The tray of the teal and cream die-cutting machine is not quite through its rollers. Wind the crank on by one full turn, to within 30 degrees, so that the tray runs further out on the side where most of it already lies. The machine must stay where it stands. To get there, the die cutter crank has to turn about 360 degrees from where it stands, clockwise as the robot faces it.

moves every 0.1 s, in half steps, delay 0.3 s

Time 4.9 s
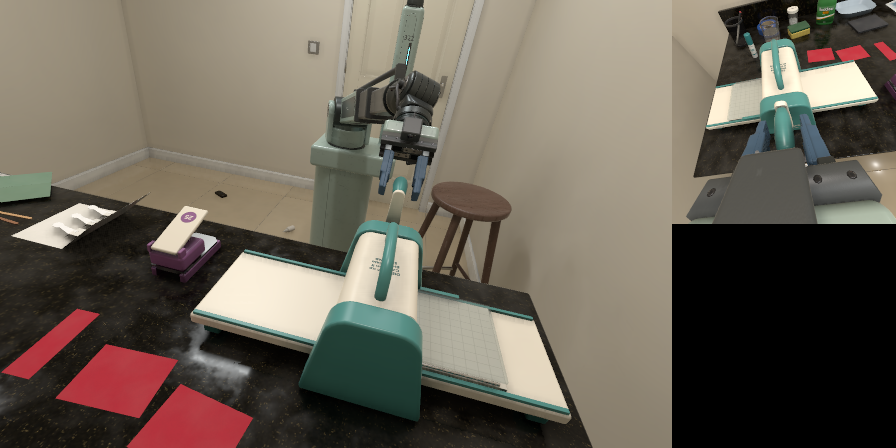C530 R530555374482557420403500522045e538529444

R500500500500500500466
hold
hold
hold
hold
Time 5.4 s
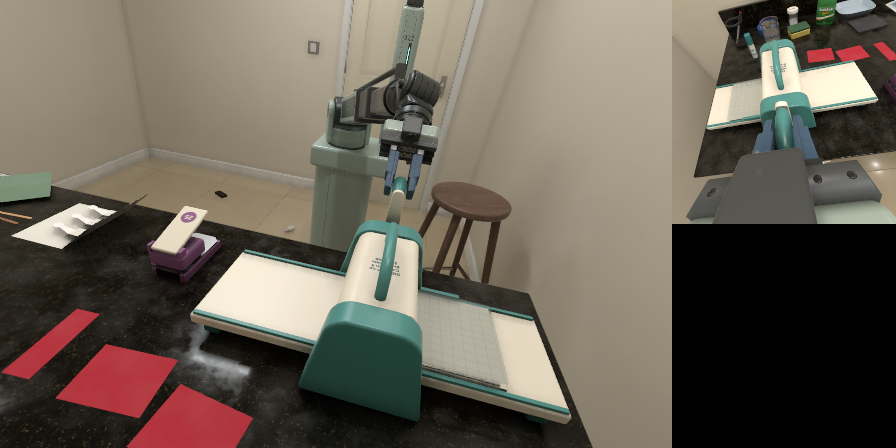C530 R530555374482557420403500522026e538529444

R490502502
R476502505
R461508508
R453514509
R446526511
R448536510
R453550509
R461556508
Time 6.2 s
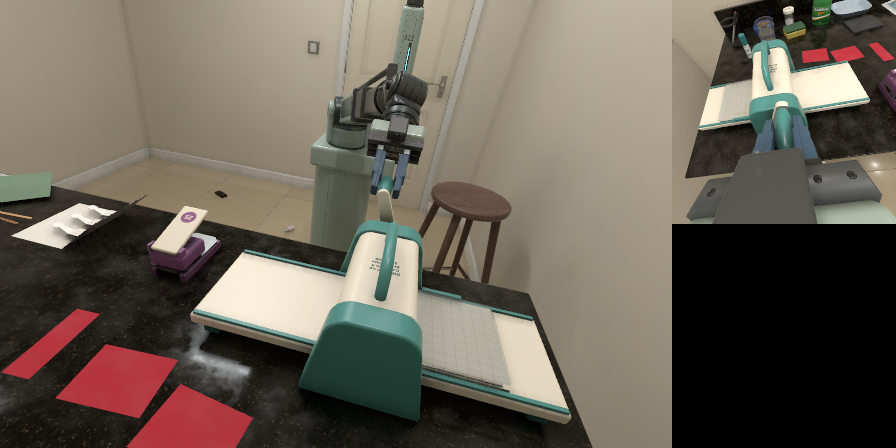C530 R523557375482557420402500522026e532530445

R473562504
R484564502
R497570500
R509568496
R523564494
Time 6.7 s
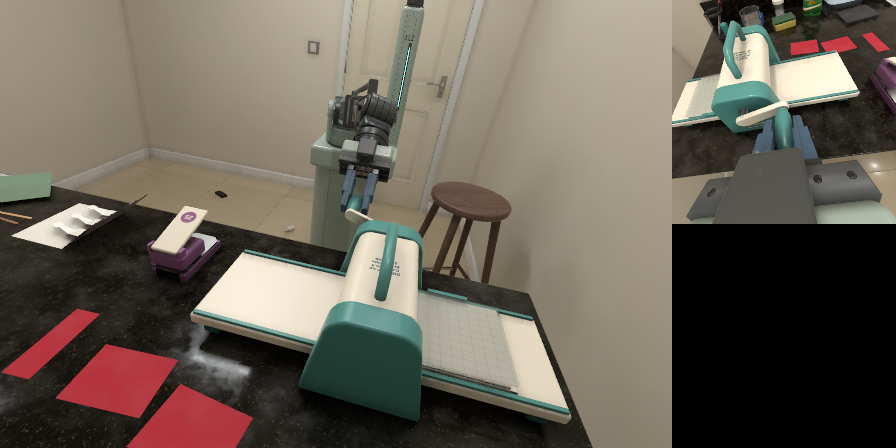C530 R513569378482557420402500522026e523541448

R533558491
R544552489
R552542488
R560530485
R566520483
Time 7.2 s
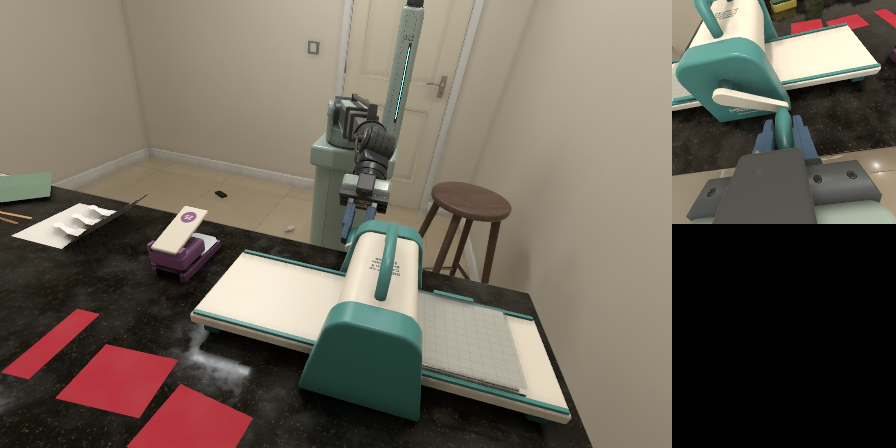C530 R517586377482557420402500522026e526556448

R567506484
R569492483
R566478486
R558466486
R552454488
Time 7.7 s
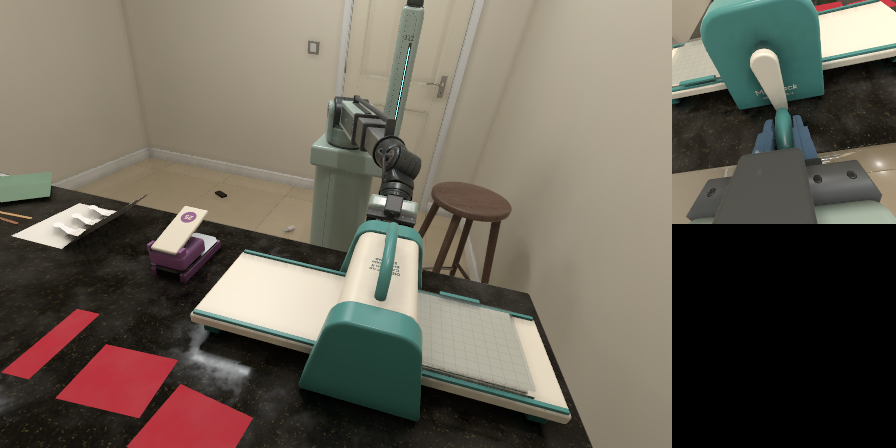C530 R531592374481557420403500523026e539561444

R544444489
R531436493
R518432495
R503432498
R493430500
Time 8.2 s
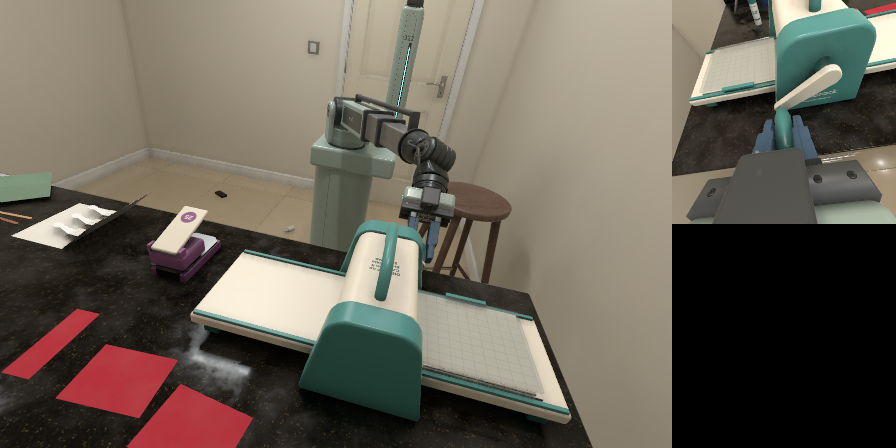C530 R546583370481558420403500523026e552553440

R478434503
R467438506
R455446509
R448458510
R446470511
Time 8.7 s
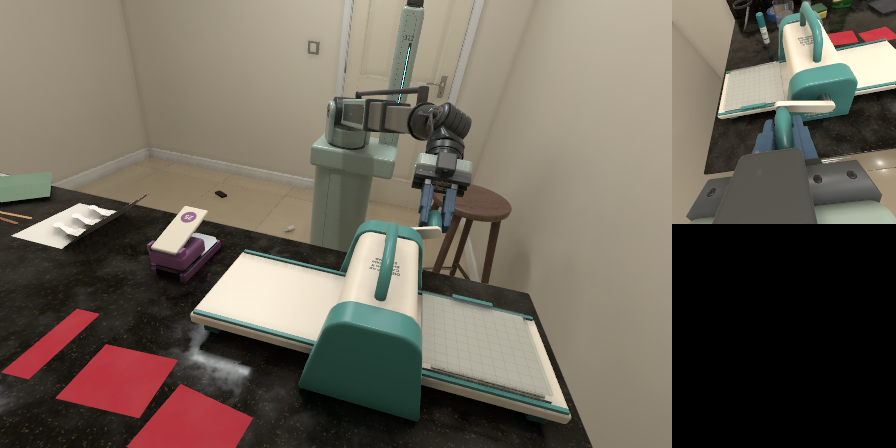C530 R547566370482558420403500523026e553538440

R453482509
R460490506
R471496504
R482498503
hold
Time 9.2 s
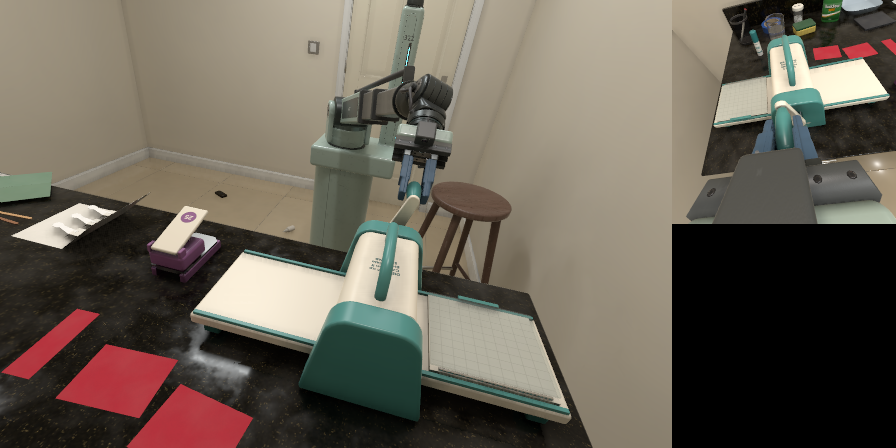C530 R535556373482557420402500522026e542529443

hold
hold
R499500498500500500510
hold
hold
hold
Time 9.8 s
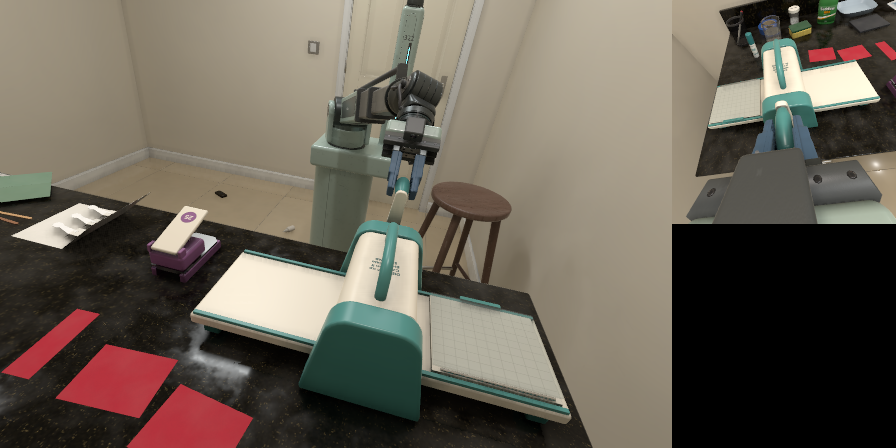C530 R531555374482557420402500522026e539529444

hold
hold
R502498513500500500540
R507494534500500500540
R513488564500500500540
R519482589500500500540
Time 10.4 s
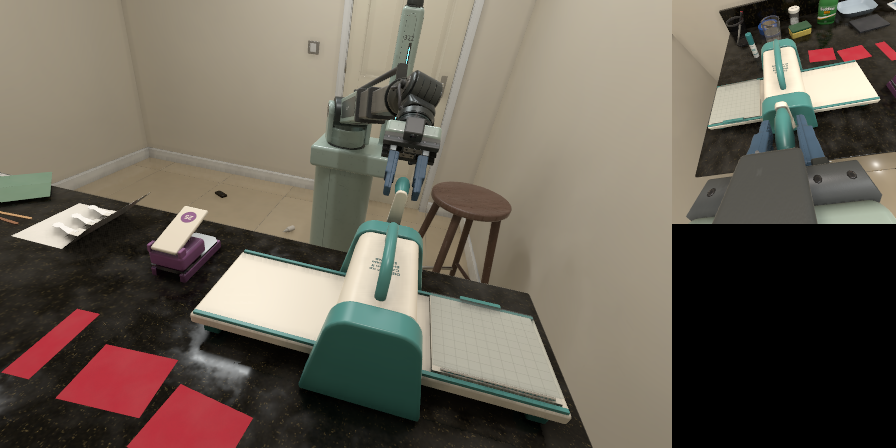C530 R531555373482557420402500522036e539529443

R520480598
R518482585
R513490557
R505496524
hold
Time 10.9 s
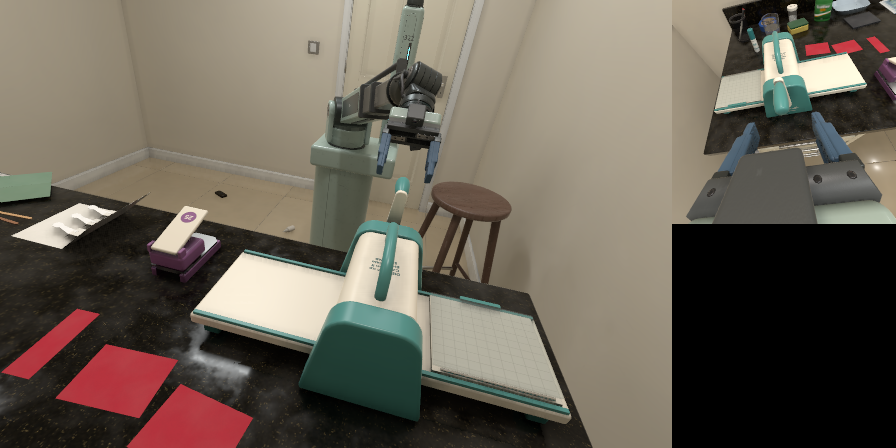C530 R535552391482557420402500522081e542527460

hold
hold
hold
hold
hold
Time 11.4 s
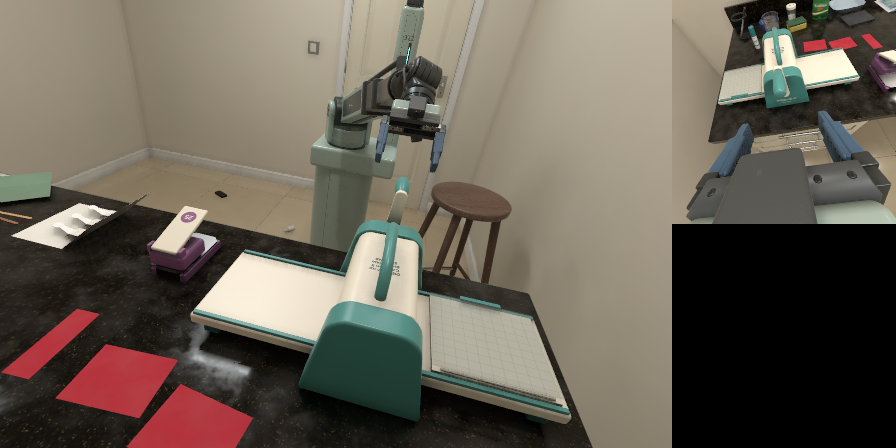C530 R537550398482557420402500522094e543526467

hold
hold
hold
hold
hold
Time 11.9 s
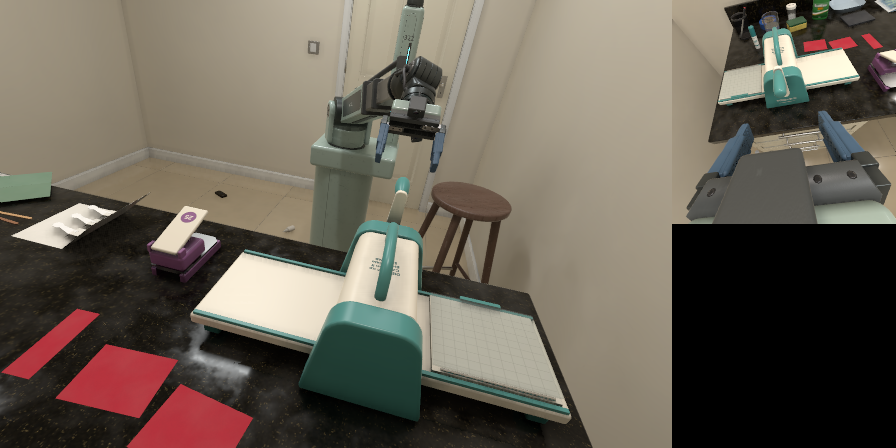C530 R537550398482557420402500522094e543526467

hold
hold
hold
hold
hold
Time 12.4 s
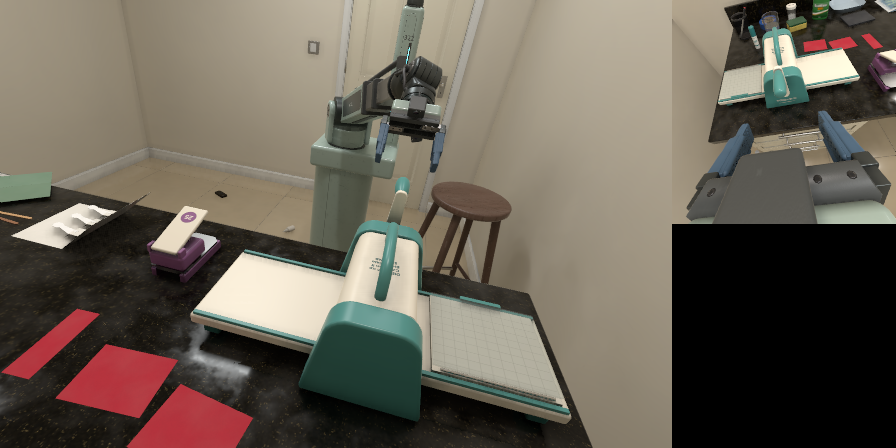C530 R537550398482557420402500522094e543526467

done
